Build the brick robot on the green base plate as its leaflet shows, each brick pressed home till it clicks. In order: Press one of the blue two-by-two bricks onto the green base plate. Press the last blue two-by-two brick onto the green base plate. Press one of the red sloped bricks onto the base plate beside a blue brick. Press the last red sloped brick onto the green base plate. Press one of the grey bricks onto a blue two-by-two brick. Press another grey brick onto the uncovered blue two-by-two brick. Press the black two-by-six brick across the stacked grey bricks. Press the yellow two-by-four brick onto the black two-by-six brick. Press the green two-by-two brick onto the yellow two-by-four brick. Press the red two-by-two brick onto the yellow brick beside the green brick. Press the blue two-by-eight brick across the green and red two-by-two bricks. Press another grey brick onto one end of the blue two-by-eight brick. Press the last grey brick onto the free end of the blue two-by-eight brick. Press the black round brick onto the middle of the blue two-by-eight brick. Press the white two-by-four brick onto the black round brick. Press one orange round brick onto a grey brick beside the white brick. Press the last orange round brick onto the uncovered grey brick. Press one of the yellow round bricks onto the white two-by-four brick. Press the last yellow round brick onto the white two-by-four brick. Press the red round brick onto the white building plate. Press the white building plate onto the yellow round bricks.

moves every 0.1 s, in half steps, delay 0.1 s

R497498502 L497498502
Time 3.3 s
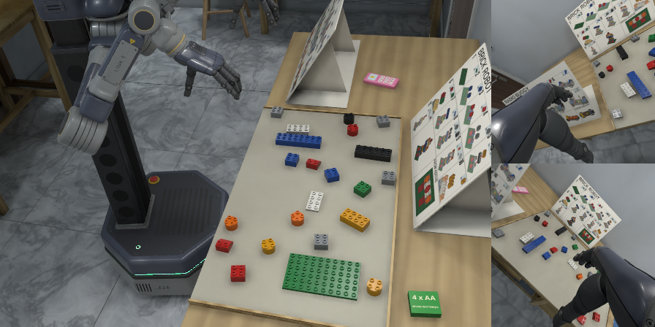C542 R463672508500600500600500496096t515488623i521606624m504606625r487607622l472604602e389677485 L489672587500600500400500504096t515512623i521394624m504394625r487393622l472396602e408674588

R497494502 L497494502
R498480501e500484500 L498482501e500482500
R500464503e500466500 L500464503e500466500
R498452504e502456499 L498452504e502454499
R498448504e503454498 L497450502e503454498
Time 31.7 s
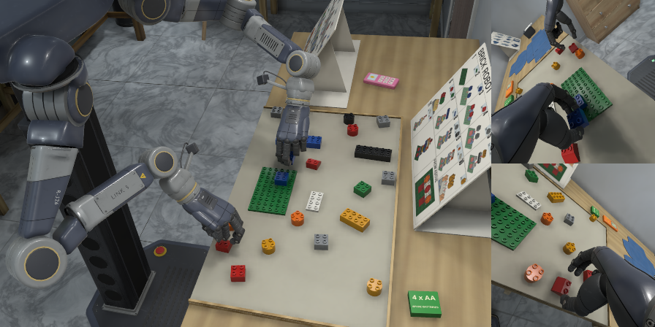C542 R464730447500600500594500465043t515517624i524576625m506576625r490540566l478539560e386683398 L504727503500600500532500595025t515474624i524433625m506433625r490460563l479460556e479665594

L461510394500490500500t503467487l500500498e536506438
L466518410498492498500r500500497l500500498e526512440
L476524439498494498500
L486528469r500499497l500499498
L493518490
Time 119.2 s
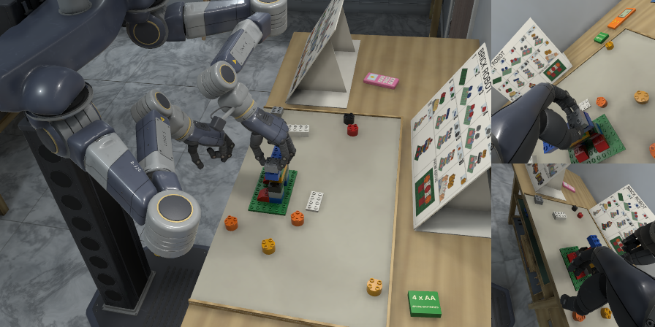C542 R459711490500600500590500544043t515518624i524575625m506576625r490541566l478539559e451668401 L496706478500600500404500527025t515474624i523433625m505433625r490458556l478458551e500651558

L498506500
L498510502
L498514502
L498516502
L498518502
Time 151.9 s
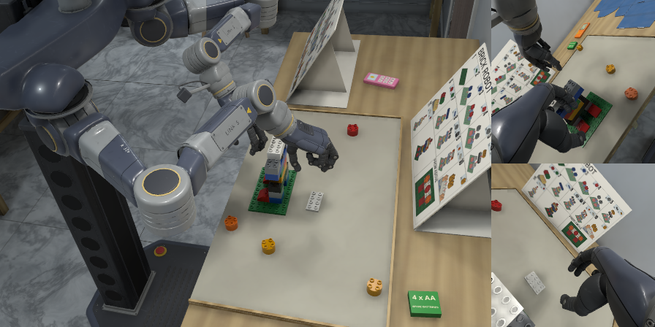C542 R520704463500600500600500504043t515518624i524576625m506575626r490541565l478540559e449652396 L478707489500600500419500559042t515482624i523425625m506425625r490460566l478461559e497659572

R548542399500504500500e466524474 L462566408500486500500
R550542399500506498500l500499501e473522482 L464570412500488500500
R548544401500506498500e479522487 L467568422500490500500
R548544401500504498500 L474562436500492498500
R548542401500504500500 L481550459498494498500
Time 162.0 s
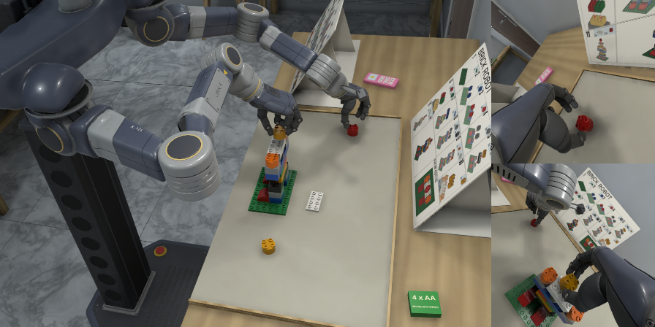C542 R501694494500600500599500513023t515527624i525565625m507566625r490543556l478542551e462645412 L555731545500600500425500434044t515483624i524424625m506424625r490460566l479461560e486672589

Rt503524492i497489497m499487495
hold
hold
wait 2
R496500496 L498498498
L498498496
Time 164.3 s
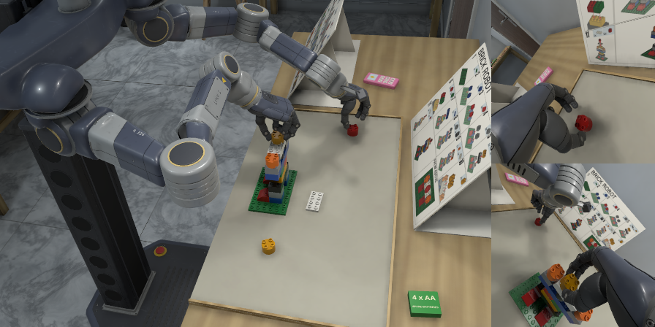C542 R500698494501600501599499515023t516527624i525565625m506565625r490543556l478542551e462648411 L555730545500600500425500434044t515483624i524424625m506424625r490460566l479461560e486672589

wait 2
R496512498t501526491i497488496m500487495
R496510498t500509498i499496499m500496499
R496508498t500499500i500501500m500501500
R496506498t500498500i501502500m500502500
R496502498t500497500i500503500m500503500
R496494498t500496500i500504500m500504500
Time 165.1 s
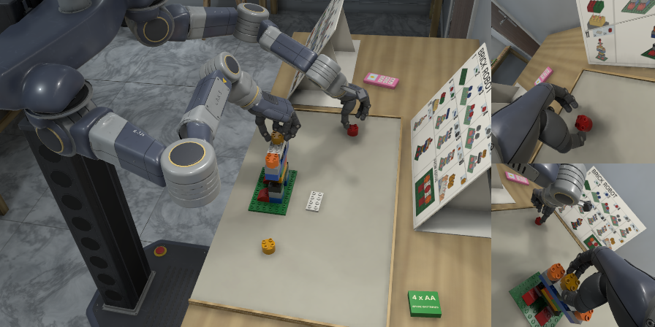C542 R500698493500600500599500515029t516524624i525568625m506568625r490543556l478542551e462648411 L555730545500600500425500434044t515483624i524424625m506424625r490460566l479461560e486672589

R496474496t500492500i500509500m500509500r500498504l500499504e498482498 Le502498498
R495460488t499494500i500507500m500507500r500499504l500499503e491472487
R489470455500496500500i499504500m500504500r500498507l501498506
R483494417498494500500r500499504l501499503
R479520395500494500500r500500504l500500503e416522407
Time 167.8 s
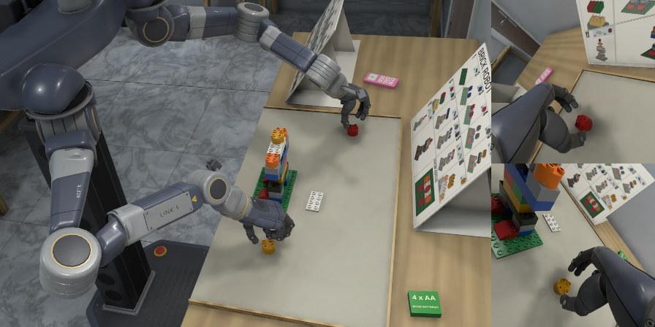C542 R491730443500600500597500524043t515517624i524576625m506576625r490540566l479540559e412664380 L555730545500600500425500434044t515483624i524424625m506424625r490460566l479461560e486672589

R498526500
R498530500
R498524500
R498514500
hold
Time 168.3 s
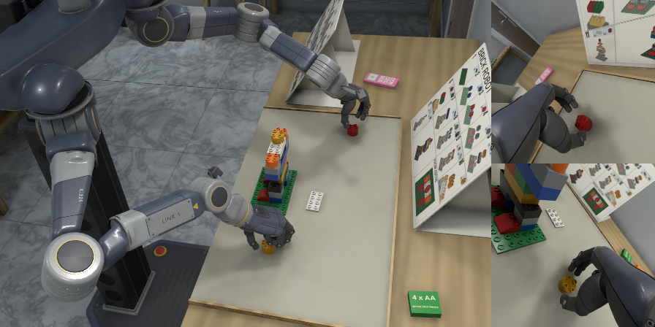C542 R490737443500600500597500524043t515517624i524576625m506576625r490540566l479540559e412669381 L555730545500600500425500434044t515483624i524424625m506424625r490460566l479461560e486672589

hold
hold
Rt500505500i500496500m500495500
R500500500
R500502500
Rt500504500i500496500m500495500
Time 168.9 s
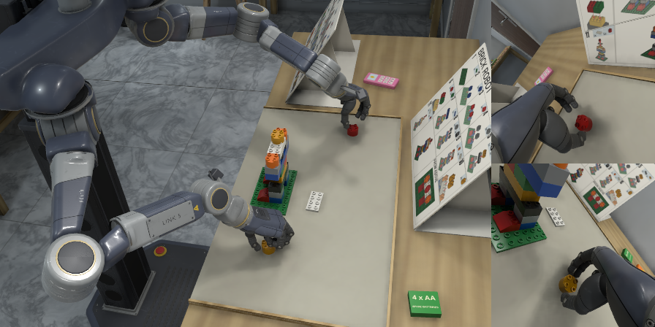C542 R491737443500600500597500524035t515522624i524572625m506571625r490540566l479540559e412669381 L555730545500600500425500434044t515483624i524424625m506424625r490460566l479461560e486672589

R498502502
Rt500503500i500497500m500495500
Rt500504500i500497500m500495500
R498494500i500497500m501500500
R496478500t500499500i500497501m500501500
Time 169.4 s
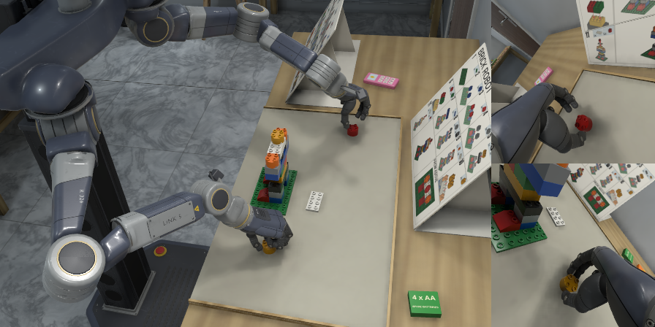C542 R491737443500600500597500524028t515525625i524568625m506567626r490540566l479540559e412669381 L555730545500600500425500434044t515483624i524424625m506424625r490460566l479461560e486672589

R498456504500502498500i500497501e508472494
R501432516500506498500t500508498i500498499m500494498e520466495 L498498500
R504416532500510500500t502522494i499493497m500489496r500500498l500500498e538466500
R507408552500516502500t502524493i499493497m500489496r500500497e565474510
R510408565500522502500t502523493i498491497m499489496l500500497e590476522
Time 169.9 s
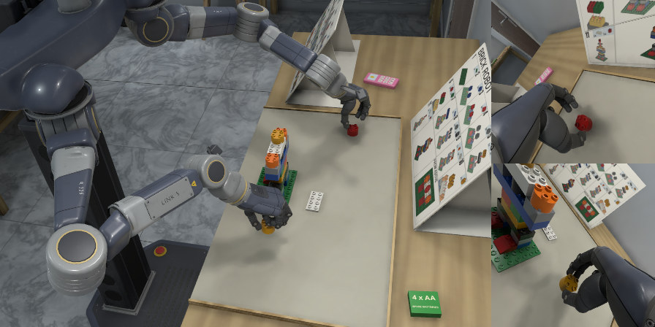C542 R492718450500600500599500516025t515527624i524566625m507566625r490540564l479540558e420661381 L555730544500600500425500434044t515483624i524424625m506424625r490460566l479461560e486672589

R510408571500526500500t502525492i498489497m499487495r500500497e604472536
R511410575500526500500t503528490i498487496m499485494r500500497l501501498e611466549
R511418579500526500500t503532488i498485495m499483493l501501498e617456569
R511428585498528500500t503533487r500500497l500501498e618454587
R513454587500530500500l500500498e607468602
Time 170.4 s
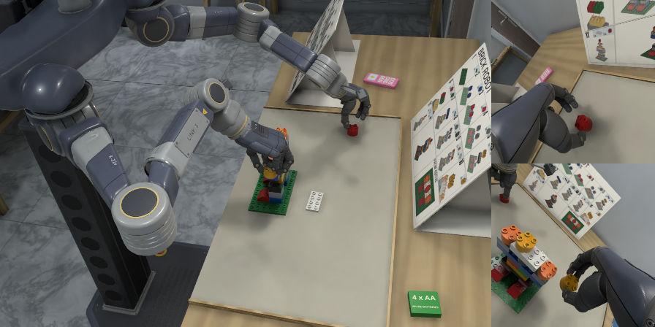C542 R495695471500600500600500491023t516528624i523566625m505566625r491540560l479541554e450651397 L555730544500600500425500434044t515483624i524424625m506424625r490460566l479461560e486672589

R513480583500530500500r500501497l500500498e586482597
R508502560500520500500
R502514534500512500500
R499514512i498484495r499501499l500501499
hold
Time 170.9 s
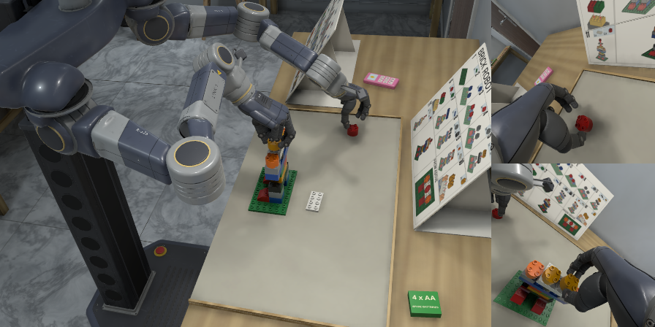C542 R498695485500600500597500474023t516528624i523566625m505566625r490541557l479541552e464650414 L555730545500600500425500434044t515483624i524424625m506424625r490460566l479461560e486671589

hold
Rt502532487r500501499
hold
hold
hold
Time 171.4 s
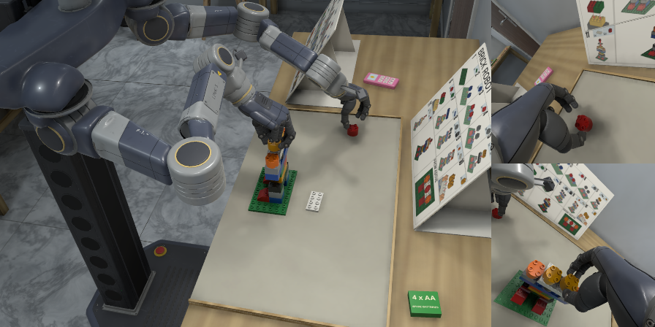C542 R498695485500600500597500474023t515528624i523566625m505566625r490542556l478542551e464650414 L555730545500600500425500434044t515483624i524424625m506424625r490460566l479461560e486671589

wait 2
R498500502
R498502506500498500500
R498504504
hold
R498502500
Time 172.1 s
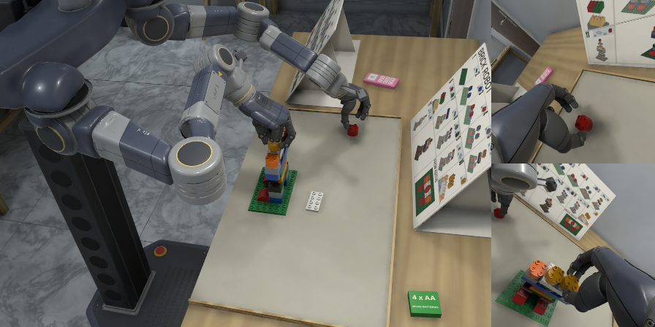C542 R498696486500600500597500475023t515528624i523566625m505566625r490542556l478542551e464650415 L555730545500600500425500434044t515483624i524424625m506424625r490460566l479461560e486671589

R498504500
R498506500
R498506498
R498510498
R498514498
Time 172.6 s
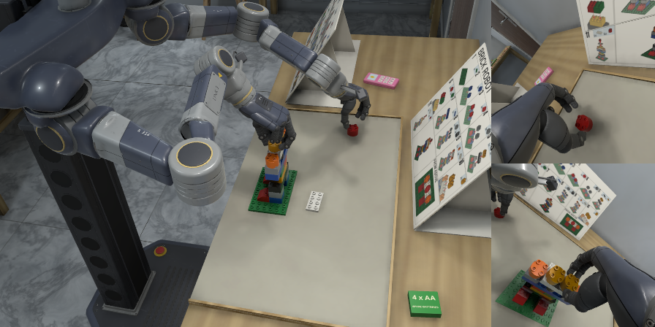C542 R498697486500600500597500475023t515528624i523566625m505566625r490542556l478542551e464651415 L555730545500600500425500434044t515483624i524424625m506424625r490460566l479461560e486671589

R498516498
R498518498
hold
Rt504533486i499486495r500501499l500500499
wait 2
R498512498t501518495i499493498m501492497 L498498500500512500500
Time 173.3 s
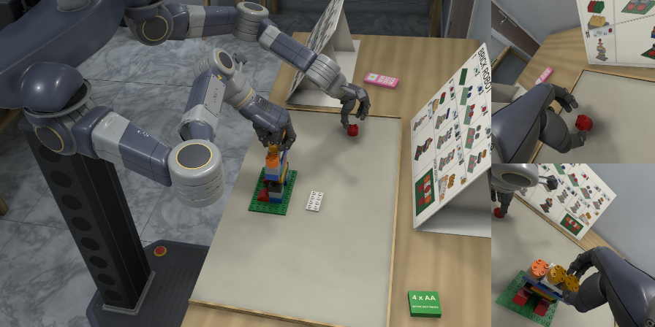C542 R498698486501600500597499475023t515527624i524565624m505565624r490543556l478542551e464652415 L554730545500600500425500434044t515483624i524424625m506424625r490460566l479461560e486671589

R498510498t499500500i499500500m500499500r500499501l500500501 L498498500500528500500
R496508498t500499500i499502500m500501500 L500498502500546500500
R496504498t500498500i499503500m499503500 L500498500500560500500
R496498500t500497500i500504500m500504500 L496496500500568500500e467488552
R496490500t500492500i500508501m500509501r500499502l500500501e500492498 L494496502500572498500
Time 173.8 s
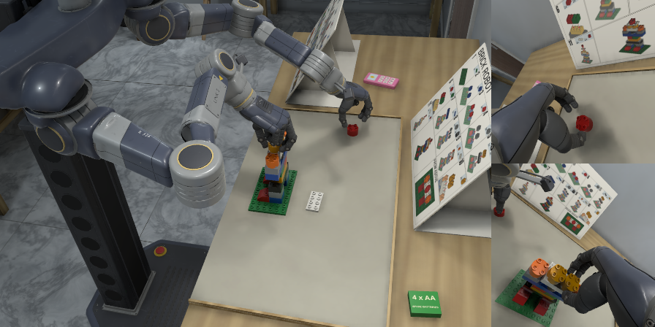C542 R498698486500600500597500475029t515524624i523568624m505567624r490542557l478542551e464652415 L555730545499600500405499467044t515483624i524424625m506424625r490460566l479461560e480670599

R496476498m501507501r500499504e500482496 L496496502498574498500
R495464490t500495500l501497504e498478494 L498498502498572500500
R492468460t500499500m501502500r500499506l501497504e480484467 L498508502500566500500
R486478429i501500500l501498505 L500514500498556500500
R478500405r500500504 L498524498498536500500
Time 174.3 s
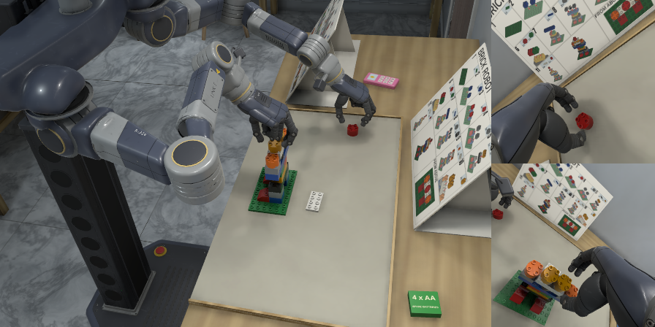C542 R497692481500600500597500475043t515517624i523576625m506575625r490540562l479539556e459648407 L554732546500600501405500532044t515483624i524424625m506424625r490460566l479461560e473666608

R475518395r500500502l500501503e416518411 L496530498500516500500
R475526391r500500502l500500502e400518414 L496520500
R475526395e391520421 L498506500500502498500
R476522405e394518439
R481518419e403516452
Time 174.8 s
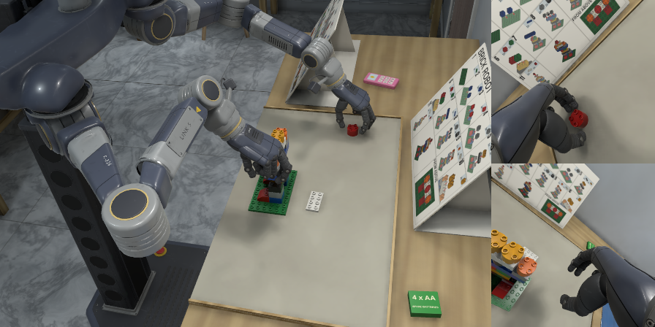C542 R491697452500600500597500475043t515518624i524575625m506576625r490540566l479539559e432654385 L554737545500600500410500544044t515483624i524424625m506424625r490460566l479461560e473668607

R486514441e428510470
R492508462
R495504482
hold
hold
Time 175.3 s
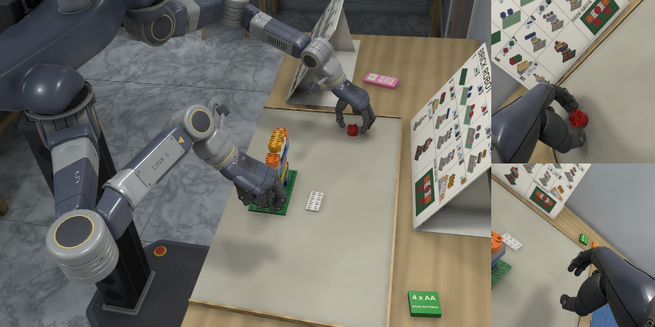C542 R489700441500600500597500475043t515518624i524575625m506576625r490540566l479539559e420655380 L554736545500600500410500544044t515483624i524424625m506424625r490460566l479461560e473668608

hold
R498498500
Lt500496500i500504500m500504500
L498500498
Lt500496500i500504500m500504500
L500502498t500497500i500504500m500504500
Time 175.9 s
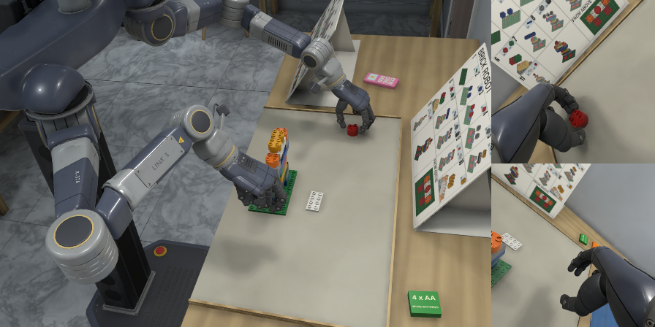C542 R489700441500600500597500475043t515518624i524575625m506576625r490540566l479539559e420655380 L554737545500600500410500544036t515479624i524428625m506428625r490460566l479461560e473669607

Lt500497500i500504500m500504500
L500502500i500504500m500504500
Lt500497500i500504500m500504500
Lt500497500i500504500m500504500
L498494498i500499500m500504500
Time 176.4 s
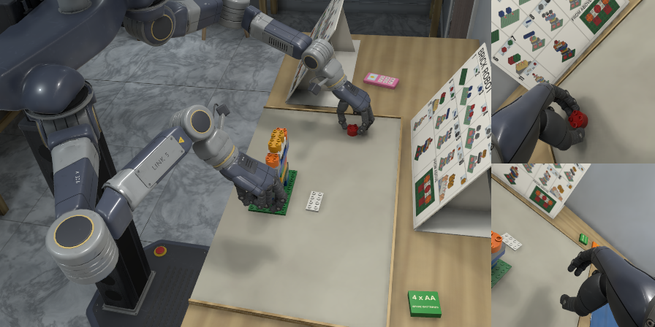C542 R489700441500600500597500475043t515518624i524575625m506576625r490540566l479539559e420655380 L555737545500600500410500544028t515476624i524433625m506434625r490460566l479461560e473669607

L498478498500498500500t500502500i500499500m500504500
L496460500500496500500m500504500
L494454498500480500500t501488498i499507499m500504498r500500499l500500499e506472504
L492458495500462502500t502475493i498512497m500507496r500500497l500500497
L489476491500446502500l501500497
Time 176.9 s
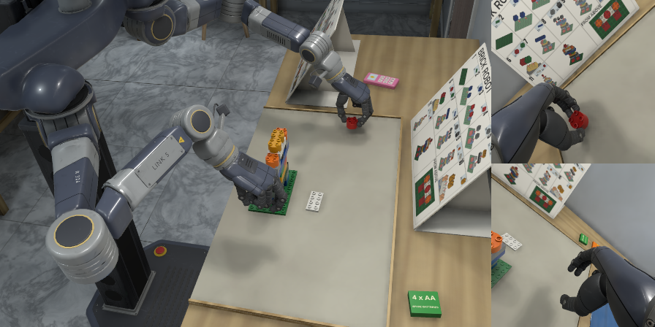C542 R489700441500600500597500475043t515518624i524575625m506576625r490540566l479539559e420655380 L554728545500600500404500529024t515475624i524434625m506437625r490460565l479461559e474664608

L489496489500436500500t502476493i499512496m500509496r500500497
L489504489500430498500t502474491i498514495m500512495r500500497l501499497e530520462
L489506489502432500500t503471490i498516495m499513495e535520454
L489508491502438500500t504468487i497517494m499515493r500500497e535518452
L490514493500448500500r500500497l500500498e529516456
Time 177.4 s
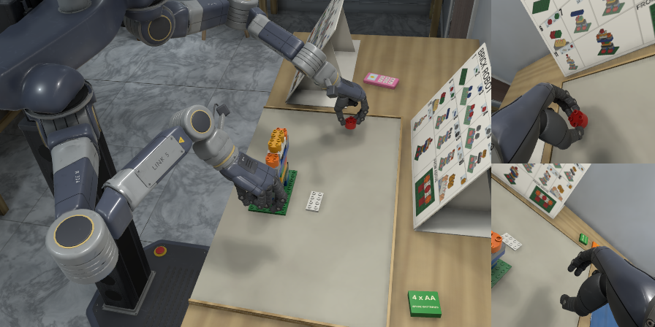C542 R489700441500600500597500475043t515518624i524575625m506576625r490540566l479539559e420655380 L551729542500600500405500469023t515473624i524434625m505437624r490460561l479460555e481669599

L492520495500464500500l500500498
L494524496500478500500i498518494m500514494r500499497l500500498
L496516498502490500500
hold
L498500500t503469488r499499499l500499499
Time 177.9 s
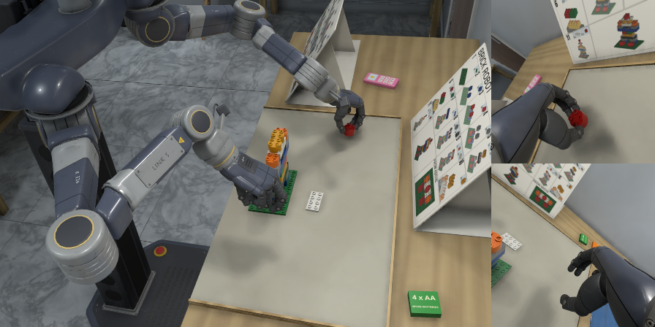C542 R489700441500600500597500475043t515518624i524575625m506576625r490540566l479539559e420655380 L551733541500600500413500451023t515473624i524434625m506436625r491459557l479460552e484672593

hold
L498498500500498500500
L494492502498486500500t504469488r500498499l500499499
L488486505498472500500
L482484507500458500500
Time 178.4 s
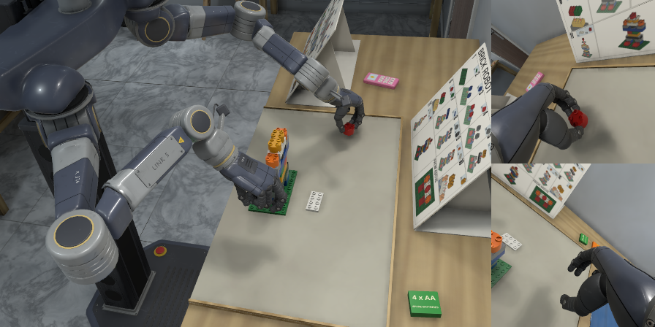C542 R489700441500600500597500475043t515518624i524575625m506576625r490540566l479539559e420655380 L549732541500600500419500442023t515473624i524434625m506436625r490457556l478458551e484672592

L481490509502448500500e518504467
L484504507500458500500e514506471
L490516507500472500500
L494514504500486502500
L496504500
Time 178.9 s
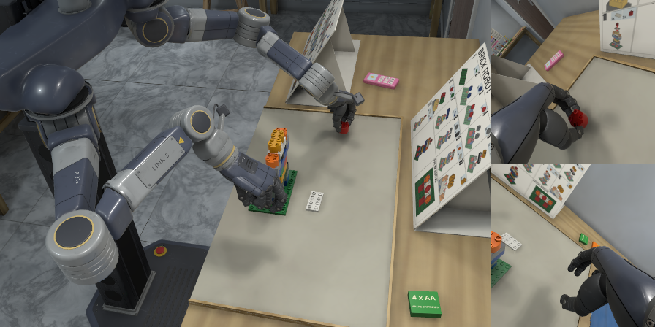C542 R489700441500600500597500475043t515518624i524575625m506576625r490540566l479539559e420655380 L546733543500600500442500419023t515473624i524434625m506436625r490457556l478458551e487675586

hold
hold
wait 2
L500500502
hold
L498498502
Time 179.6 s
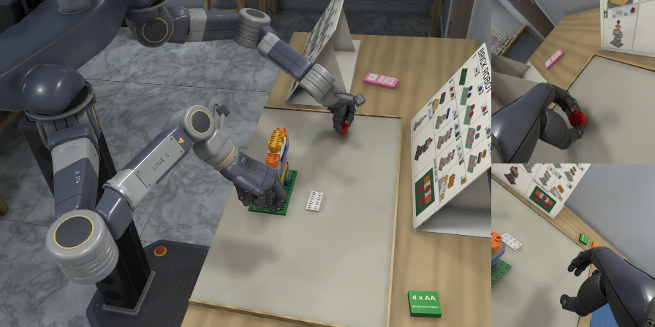C542 R489700441500600500597500475043t515518624i524575625m506576625r490540566l479539559e420655380 L546733543499600500441500419023t515473624i524434625m506436625r490457556l478458551e487675586

hold
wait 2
L495498490500512498500
L491498481500528498500
L486496469500546500500
L481494459500560500500e492486525
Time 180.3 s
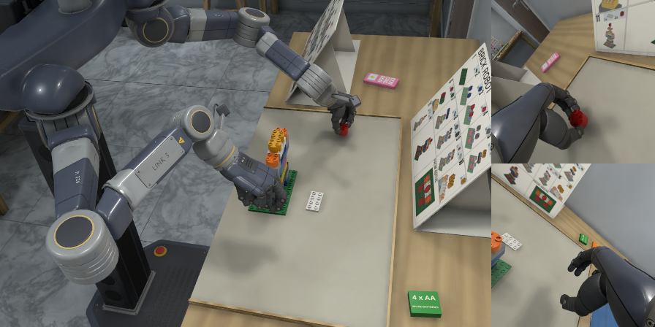C542 R489700441500600500597500475043t515518624i524575625m506576625r490540566l479539559e420655380 L545733540500600500430500428023t515473624i524434625m506436625r490457556l478458551e485675589

L479494453500568500500e492480527
L479494451500572500500e490482527
L479494449498574500500e488482527
L479492447498574500500e490482525
L479492449500574500500e493480520
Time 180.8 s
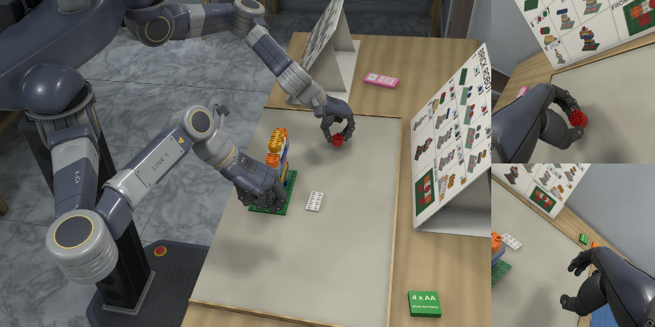C542 R489700441500600500597500475043t515518624i524575625m506576625r490540566l479539559e420655380 L540732527500600500401500487023t515473624i524434625m506436625r490457556l478458551e483669596

L479494449500574500500e497476516
L479494449498574500500e501470512
L479494449498574500500e506468504
L481496449498574500500e515464491
L481496449498574500500t505469488
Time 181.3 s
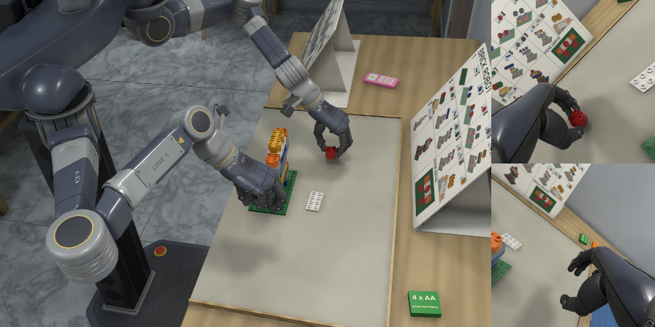C542 R489700441500600500597500475043t515518624i524575625m506576625r490540566l479539559e420655380 L534730512500600501417499555023t515473624i524434625m506436625r490457556l478458551e484661598

L481496449498572500500
L481496451498570500500
L481496449498572500500
L479496449500574500500
L477496447500576500500
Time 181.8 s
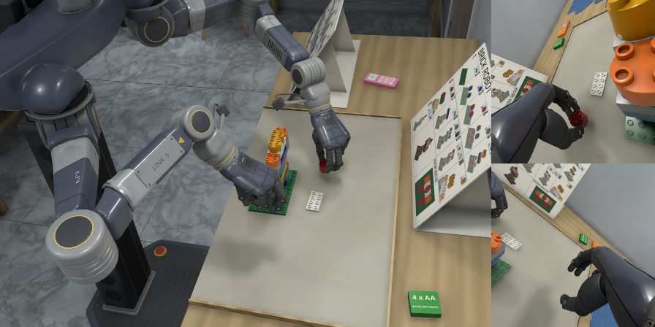C542 R489700441500600500597500475043t515518624i524575625m506576625r490540566l479539559e420655380 L529730498500600500471500596023t516473624i524434625m506437625r490457556l478458551e489663589

L477496447498576500500
L479498449498576500500e527516420
L479498449500574500500
L481498453500568498500
L481504459500560498500
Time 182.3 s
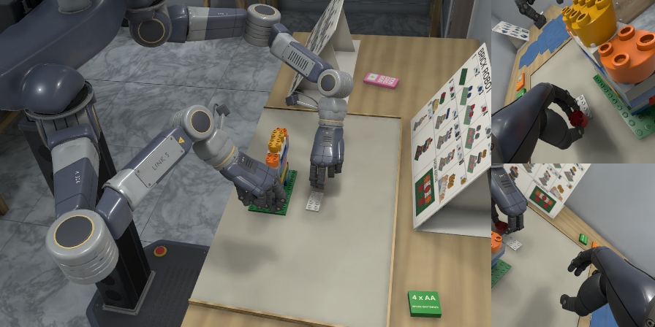C542 R489700441500600500597500475043t515518624i524575625m506576625r490540566l479539559e420655380 L524729484499600500540500592023t516473624i524434625m506437625r490457556l478458551e496668567

L486514471500544500500
L491522483500526500500
L496516494500512500500
hold
L500498502500500498500
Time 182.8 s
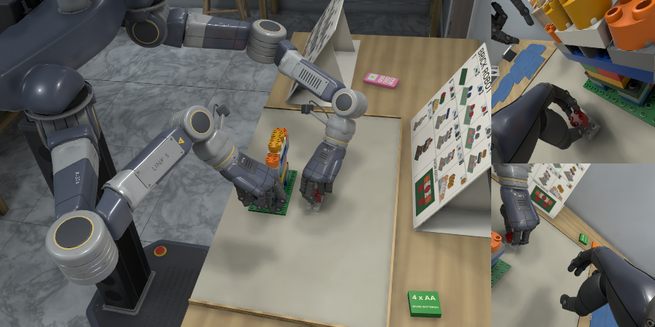C542 R489700440500600500597500475043t515518624i524575625m506576625r490540566l479539559e420655380 L521733478499600500565500576023t516473624i524434625m506437625r490457556l478458551e496669556

hold
hold
L498502502
L498504502
L498506502
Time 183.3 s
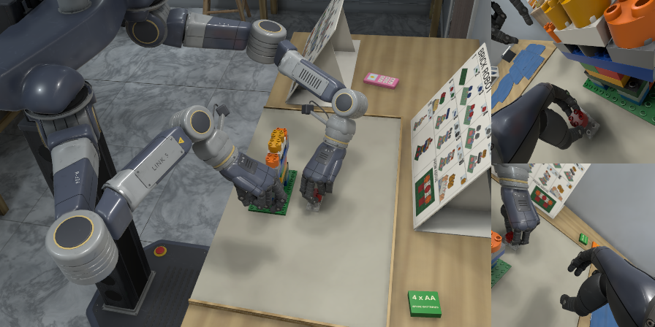C542 R488700440500600500597500475043t515518624i524575625m506576625r490540566l479539559e420655380 L522734478500600500565500576023t516473624i524434625m506437625r490457556l478458551e496670556

L498506502
L498506502
L498506502
L498510502
L498514502
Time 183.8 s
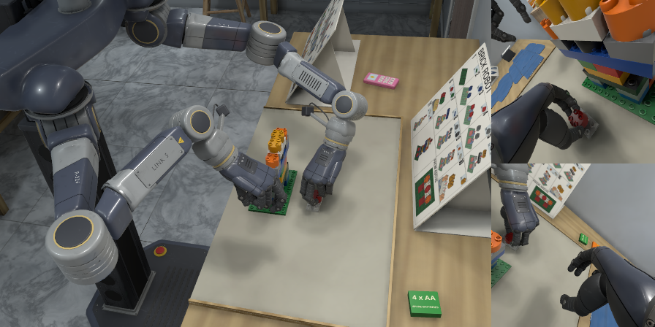C542 R488700441500600500597500475043t515518624i524575625m506576625r490540566l479539559e420655380 L522735478500600500565500576023t516473624i524434625m506437625r490457556l478458551e496670555

L498518502e499502492
L498522502
L496522502
Lt503468487i497516495
hold
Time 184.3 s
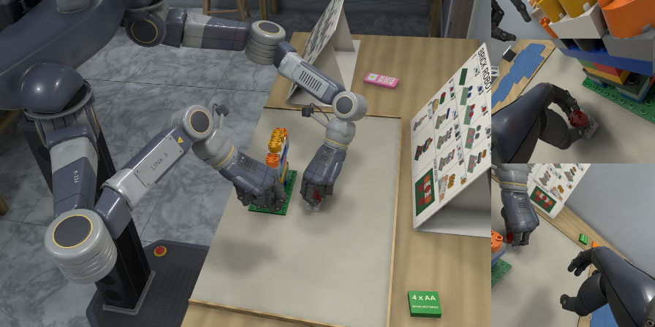C542 R488700441500600500597500475043t515518624i524575625m506576625r490540566l479539559e420655380 L522735478500600499565501576022t516474624i524434625m506438624r490457556l478458551e496670555

hold
L496508502
L496498504
L496492502
L496488502
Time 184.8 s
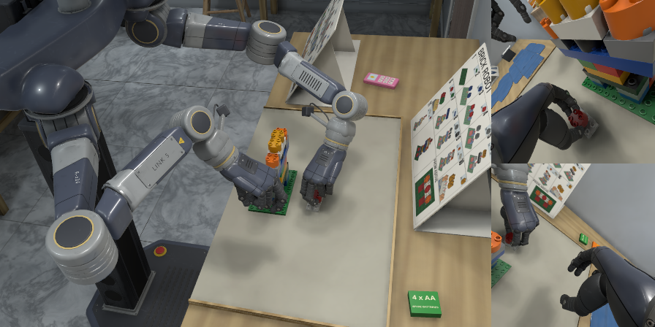C542 R489700440500600500597500475043t515518624i524575625m506576625r490540566l479539559e420655380 L522735478500600500565500576023t516473624i524433625m506437625r490457556l478458551e496670555

L498488502
hold
hold
hold
L498502500
L496506500500502500500
